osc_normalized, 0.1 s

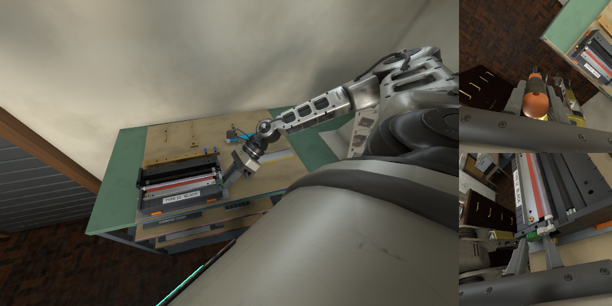R 297 -184 54, 1 77 -64, 83 -36 -43, 25. L 337 249 370, 0 0 -100, 0 -100 0, 33. Base. Head -38 51. Camera 100 -46 502, 50 -38 -78, -61 -79 0

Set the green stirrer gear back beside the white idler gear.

[0.000, 0.000, 0.000, 0.000, 0.000, 0.000, 0.53, 0.000, 0.000, 0.000, 0.000, 0.000, 0.000, 0.99, 0.000, 0.000, 0.000, 0.000, 0.000]
